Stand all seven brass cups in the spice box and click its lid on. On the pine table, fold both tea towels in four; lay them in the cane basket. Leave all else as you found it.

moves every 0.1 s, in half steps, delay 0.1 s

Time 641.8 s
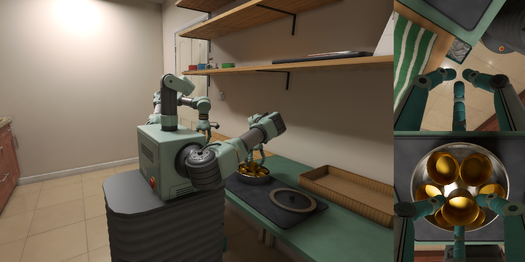C513 R577611521500600500498500400051t500468647i530518647m471517647e570540451 L507590547500600500501500400012t500514647i512493647m488493647e442525573

hold
R500500496
R499504497
R497510497
R497512497
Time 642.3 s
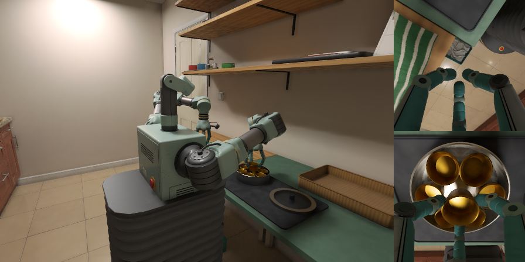C513 R577612521500600500498500400051t500468647i530518647m471517647e570541451 L507590547500600500501500400012t500514647i512493647m488493647e442525573

R497512497500498500500
R499510497
R499510497
R499512497
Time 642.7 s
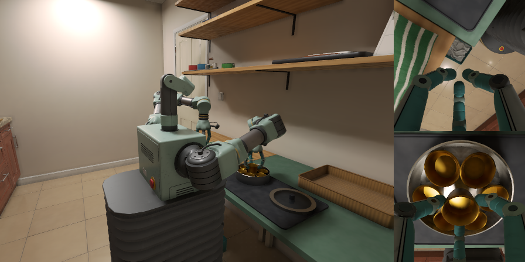C513 R576614521500600500499500400051t500468647i530518647m471517647e571542452 L507590547500600500501500400012t500514647i512493647m488493647e442525573

R497512497
R497512497
R497512497
R500512496
